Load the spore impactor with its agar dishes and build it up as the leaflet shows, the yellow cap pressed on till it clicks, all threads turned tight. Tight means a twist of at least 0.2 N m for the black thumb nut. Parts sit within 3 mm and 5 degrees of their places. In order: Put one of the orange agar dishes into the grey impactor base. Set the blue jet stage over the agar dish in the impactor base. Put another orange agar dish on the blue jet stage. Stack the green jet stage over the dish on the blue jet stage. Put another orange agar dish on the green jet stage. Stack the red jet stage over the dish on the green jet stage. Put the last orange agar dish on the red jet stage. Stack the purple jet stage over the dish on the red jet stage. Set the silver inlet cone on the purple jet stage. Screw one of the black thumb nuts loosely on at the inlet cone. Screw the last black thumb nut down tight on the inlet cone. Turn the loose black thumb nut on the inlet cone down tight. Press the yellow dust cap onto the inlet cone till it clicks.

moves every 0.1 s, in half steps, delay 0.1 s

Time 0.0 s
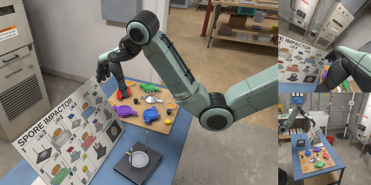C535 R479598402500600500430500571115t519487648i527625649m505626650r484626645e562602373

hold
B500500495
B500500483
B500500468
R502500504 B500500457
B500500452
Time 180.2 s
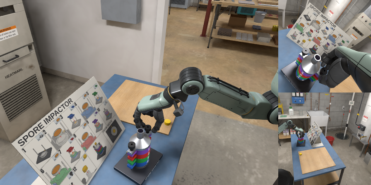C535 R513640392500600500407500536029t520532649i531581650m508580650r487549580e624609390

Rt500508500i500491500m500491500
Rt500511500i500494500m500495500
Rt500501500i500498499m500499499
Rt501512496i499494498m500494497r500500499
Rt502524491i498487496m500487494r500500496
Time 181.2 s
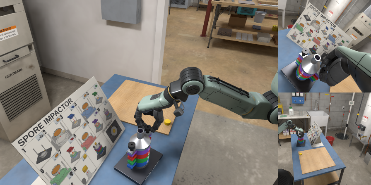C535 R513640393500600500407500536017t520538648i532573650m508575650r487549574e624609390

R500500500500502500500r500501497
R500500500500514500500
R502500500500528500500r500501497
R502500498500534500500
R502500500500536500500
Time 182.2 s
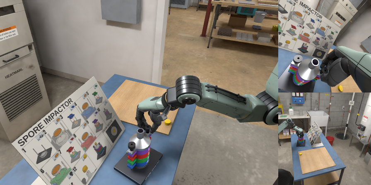C535 R512640392499600500431499573016t515540647i531572649m508576650r487551567e617609389

R506500501500538500500t512530488
R508500499500538498500
R508498499500534498500t515530488m498479491
R506498499498522498500
hold
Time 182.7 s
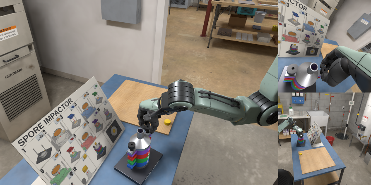C535 R513640392499600501458499591014t513541647i533572649m508576650r487552567e610608387

Rt517528489i495483494m500481492
R506498499500502498500
Rt518529488
R504500498t514522492i496487495m501486494
Rt505507498i498495498m500495498
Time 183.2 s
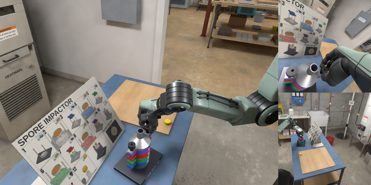C535 R513640392499600501460499592013t513542647i533573650m506575650r487552567e609608386

R504502498t500499500i500501500m499500500
R504500498m499500500
Rt501499500m500500499
R504500500t501499500i499500500m500500499
R504498500t501497500i499502499m500501499
Rt502492501i499507500m501505500r500498503
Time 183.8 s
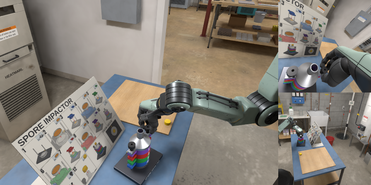C535 R513639391499600500461499592018t513540647i534575650m506579650r487552567e608608386

Rt504490501i499509499m502508499r500497507
Rt505492502i498508500m502506500r500497508
Ri498504500m501502500r500498508
R500500502500496500500t503498501i498500501m500498501
R500500502500470500500i499498500m500498500r500500504
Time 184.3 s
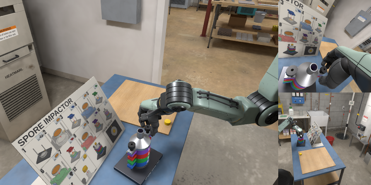C535 R513639392500600500462500592038t518529649i532586650m508586650r487548576e608608386

R500502502500444500500
R500500502500432500500i500499500
R500500504500430500500
R500500504500432502500
R498500502500436502500
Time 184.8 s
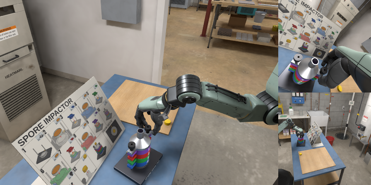C535 R513639392501600500423500564036t519528649i531584650m508584650r487548580e619609390

R498500502500458502500
R500498502500484502500
hold
hold
Rt500502500i500498500m500499500
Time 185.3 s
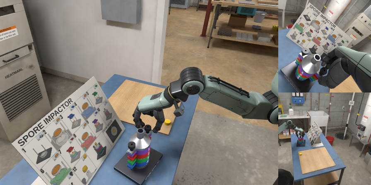C535 R513639393500600501407499537036t519528649i531584650m508584650r487548580e624609390

Rt500505500i500495500m500496500
Rt500508500i500492500m500492500
Rt500510500i500490500m500490500
Rt500511500i500489500m500489500
Rt500500499i500498500m501500500
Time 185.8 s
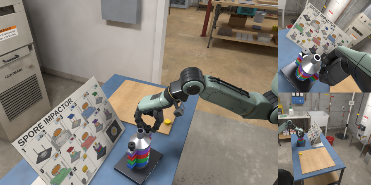C535 R513639393500600501407499537022t519536649i531576650m508577650r487548580e624609390

Rt501510496i499495497m500496497r500500499
Rt503524491i498490495m499490494r500500496
Rt504535486i497483493m499484492
Rt504533487m499485493r500500496
R498500500500498500500i497483494r500500497
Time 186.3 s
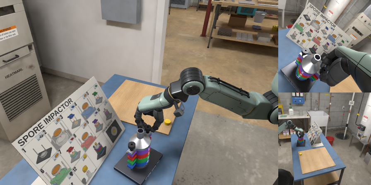C535 R513640393500600501407499537016t519539648i531574650m508575649r487549576e624609390

Rt505532487m499485494r500500497
Rr500500497
R500498500500512500500r500501497
R500498498500528500500
R498500498500534500500r500501497
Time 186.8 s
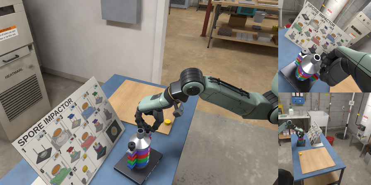C535 R513640393500600500409500542016t518539648i532574650m507574649r487549571e624609390

R500500500500534500500
R502500500500536500500
R502500500500536500500t509532487r500501498
R502500500500536498500
R504500500500536498500t511531487m500483492r500502499
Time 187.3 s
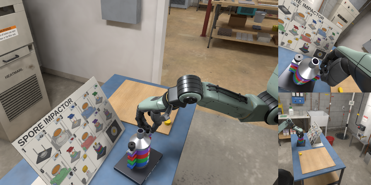C535 R513640392499600500428499569015t515540647i532572649m507576650r487550568e619609390

R504500500500536498500
R504500500498536498500
R506500499498536500500t514531488
R506498499500536500500
R504498498500524498500
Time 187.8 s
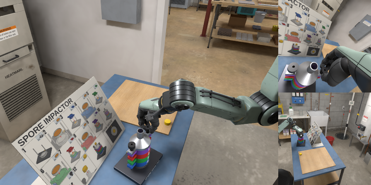C535 R513640392499600500454499589014t513541647i533573649m508576650r487552568e612608387

Rt517529488i495483493
hold
Rt519529488m499481491
Rt515525491i495485495m499484493
R504500498t507511497i498494498m500493497
Rt500499500i501500500m501500500
Ri500501500m501500500
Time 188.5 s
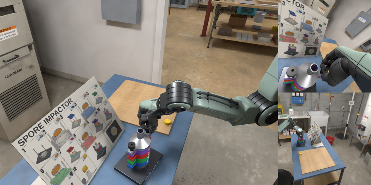C535 R513640392499600501460499592014t512542647i533573650m507576650r487552568e609608386

Rm500500499
R504500500t501499500i499501500m500500499
R504498500t501498500i499501500m500501500
Rt502492501i499505500m500505500r500499502
Rt504490501i499508499m500508500r500498506
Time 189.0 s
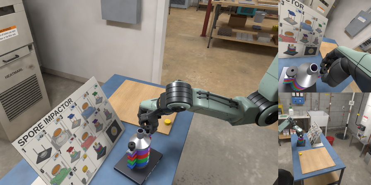C535 R513639392499600500461499592021t512539647i533577650m508580650r487552568e609608386

Rt505491501i498508499m500506500r500499506
Rt505495501i498505500m500502500r500499507
Rt503497501i498501501m500499500r500499506
R505504507500502500500t502496501i499502501m500501500r500498505
R517508514500504500500
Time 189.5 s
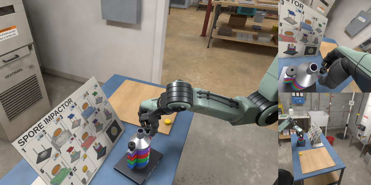C535 R513639392500600500461500592038t518528649i531585650m508586650r487549577e609608386

R533516528500506500500
R548524542500508500500r500500501
R560532553500510500500
R568536560500510500500
R567538566500512500500
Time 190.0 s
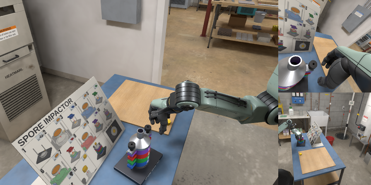C535 R525646402500600500468500595042t519526649i530587650m508587650r487548580e619609389

R563538569500512500500
R552538576502512500500
R541538581502512500500
R527538586502512500500
R514536588502512500500
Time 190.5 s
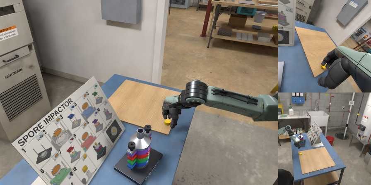C535 R540656423500600499479501598042t519526649i530587650m508587650r487548580e636609390

R505530579502510500500
R499524564502508500500
R496520540
R498520518
R500514504
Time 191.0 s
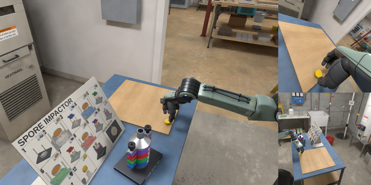C535 R541663439500600499485501599042t519526649i530587650m508587650r487548580e633609388

hold
hold
R498508500
R496516500
R496526500
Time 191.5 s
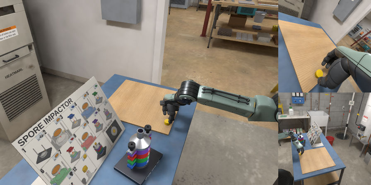C535 R541666440500600500485500599042t519526649i530587650m508587650r487548580e633609388

R498532500
R500528500
R500518500
R500508500
hold
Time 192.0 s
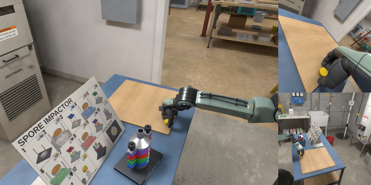C535 R540673440500600500485500599042t519526649i530587650m508587650r487548580e632609388

hold
Rt500505500i500495500m500496500
Rt500508500i500491500m500493500
Rt500511500i500489500m500490500
Rt500505500i500493500m500493500
Rt500501500m500495500
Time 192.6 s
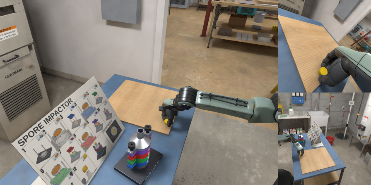C535 R540673440499600500485500599026t519533649i531578651m508580650r487548580e632609388

Rt501505498i500496499m500498499
Rt502515496i499493498m500495498r500500497
Rt503524493i499489496m500492496r500500496
R500494500t502524493i498489496m499491496
R500482500i498487496m499489496r500500496
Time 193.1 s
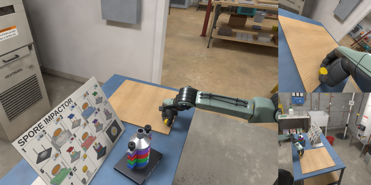C535 R540673440500600500485500599023t519535648i531576650m508578650r487549577e632609388

R495464491500498500500
R485448476500492498500t503523493r500500497
R474438459500482498500m500490496r500501497
R464434444500476500500
R459432433498474500500r500501497
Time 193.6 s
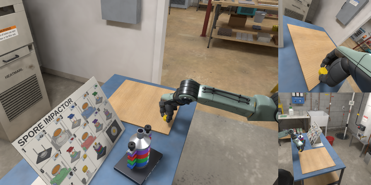C535 R536660433500600501476499597023t519535649i531576650m508577650r487549572e632609389

R457432431498472500500
R457432431498470500500r500501497
R459434431498470500500
R457436431498472500500
R456440427498470500500r500501499
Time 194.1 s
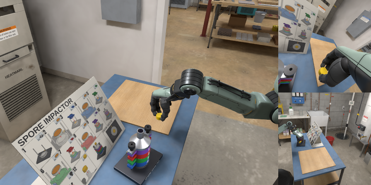C535 R525642414500600500452500587023t519535649i531576650m508577650r487551568e627609390

R452442424500468500500
R452448424500468500500
R452454422498468500500
R451458420498468500500
R454468426498470500500
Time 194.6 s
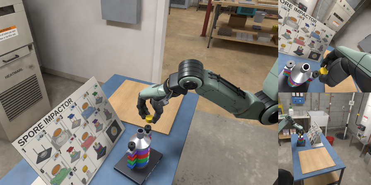C535 R514628395500600501430499571023t519535649i531576650m508577650r487551567e614609389

R463482439498474500500
R476500459498482500500
R490516481
R498520496
hold
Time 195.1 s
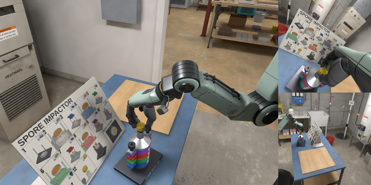C535 R505625381501600500417500556023t519535649i531576650m508577650r487551567e606608386

R500502502
hold
hold
R502500500499500506500
R502502500497500510500
R502504500
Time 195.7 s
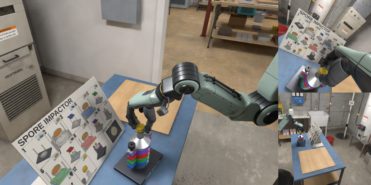C535 R505627381499600500417499556023t519535649i531576650m508577650r487551567e608608387

R500504500
R500506500
R500508500
R500506500
R500504500
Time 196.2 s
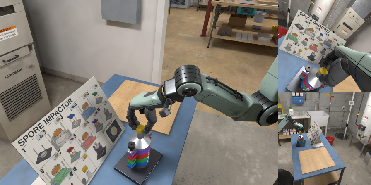C535 R505628381496600499418498557023t519535649i531576650m508577650r487551567e611608387

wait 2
R500500500
hold
R502502500t504527491i497485495m500488495
R502510500t505534488i497482494m500485494
R500520500t505535487i497481494
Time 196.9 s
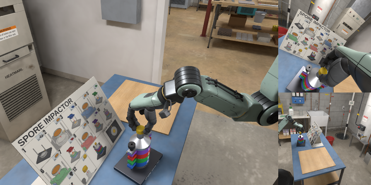C535 R505629381496600499418498557023t519535649i531576650m508577650r487551567e611608387

R500526500i497481493
R500530500
R500538500
R502542500
R502542500
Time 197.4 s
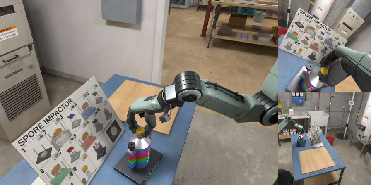C535 R505633381494600499418496557021t519535649i530574649m508576648r487551567e613608388

hold
hold
R504522500t502527491i498488497m500489497
R502512500t500509498i499496499m500496499
R502506500t500499500i500499500m500499500
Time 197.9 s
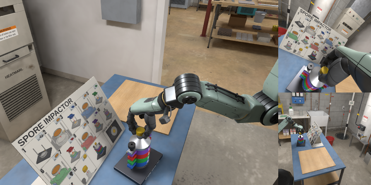C535 R505634381494600499418496557021t521535649i530574649m508576648r487551567e613609388

R502500500i500500499m500501500
Rt500499500
Ri500500499m500501500
R502500498t499498500i499502500m500502500
R502496498t499493499i499507500m500507500r500499503
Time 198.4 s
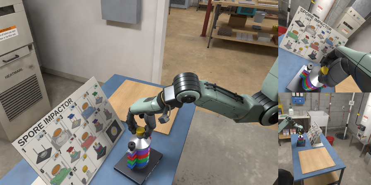C535 R505634381496600499418497557026t521532649i531577649m508579648r487551567e613609388

R500488500t499491500i499512501m500513501r500497507
R500478500t499490500i500515501m500516501r500498509
R500464502t499490500i501513500m500513501r500498508
R501454508t500489500i501510500m500511501r500500505
R505454527t500491500i500508500m500508501r500500503
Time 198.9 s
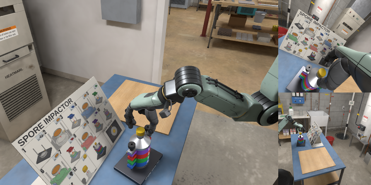C535 R505629381496600499418497556054t520521649i530593650m508595649r487549576e611608387

R509460545t500494500i500505500m500504500
R511462562m500500499r500500501
R512462572
R514460576m500499500
R514460574
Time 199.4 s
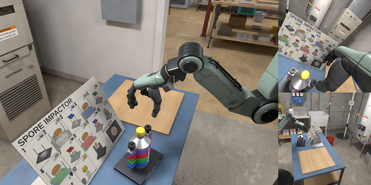C535 R508616397496600498417498556070t519512649i531601650m508601649r487549579e609608389

R512462568
R511468560
R509476543
R505484527502500500500
R503494512
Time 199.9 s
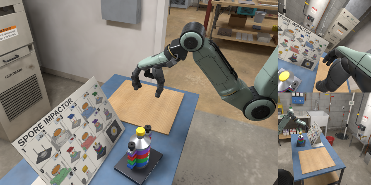C535 R511608412496600498417498556070t519512649i531601650m508601650r487549579e606608392

hold
hold
hold
hold
hold
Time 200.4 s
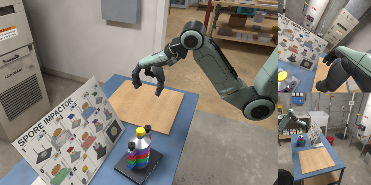C535 R511607413496600499417497556070t519512649i531601650m508601650r487549579e605607393

hold
hold
hold
hold
hold
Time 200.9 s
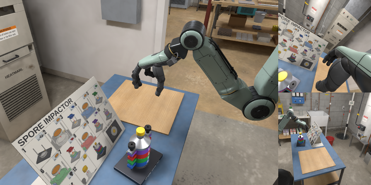C535 R511607413496600499417497556070t519512649i531601650m508601650r487549579e605607393

done
